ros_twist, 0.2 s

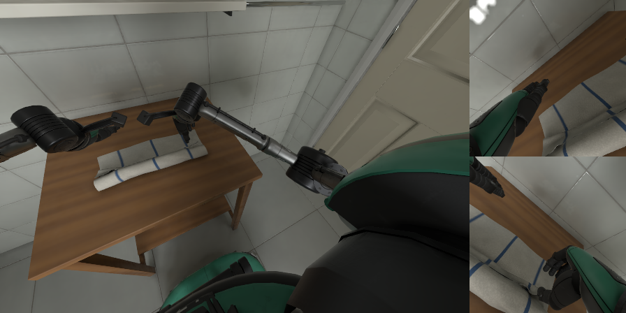R 560 -108 58, 0 -1 -100, 100 0 0, 30, tips 15 24 124, 21 69 125, 4 69 125, -13 70 122, -27 71 110. L 572 115 61, 0 0 -100, -100 -1 0, 29, tips 57 -103 74, 27 -143 97, 5 -151 105, -17 -141 102, -39 -120 89. Base. Camera 139 -40 475, 50 -35 -79, -48 -87 8

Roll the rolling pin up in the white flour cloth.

right_twist: {linear: {x: -0.024, y: -0.077, z: 0.013}, angular: {x: 0.00, y: 0.00, z: 0.00}}
right_gripper: {position: 0.043}
right_thumb: {thumb_x: 0.001, thumb_y: -0.041, thumb_z: -0.003}
right_index: {index_x: 0.000, index_y: 0.044, index_z: 0.001}
right_middle: {middle_x: 0.000, middle_y: 0.045, middle_z: 0.000}
right_ring: {ring_x: 0.000, ring_y: 0.045, ring_z: 0.000}
right_little: {little_x: 0.000, little_y: 0.044, little_z: 0.000}
left_twist: {linear: {x: -0.043, y: -0.047, z: -0.015}, angular: {x: -0.05, y: -0.27, z: 0.00}}
left_gripper: {position: 0.029}
left_thumb: {thumb_x: 0.000, thumb_y: 0.000, thumb_z: 0.000}
left_index: {index_x: 0.000, index_y: 0.000, index_z: 0.000}
left_middle: {middle_x: 0.000, middle_y: 0.000, middle_z: 0.000}
left_ring: {ring_x: 0.000, ring_y: -0.005, ring_z: -0.005}
left_little: {little_x: 0.000, little_y: 0.000, little_z: 0.000}
cmd_vel: {linear: {x: 0.000, y: 0.000}, angular: {z: 0.00}}
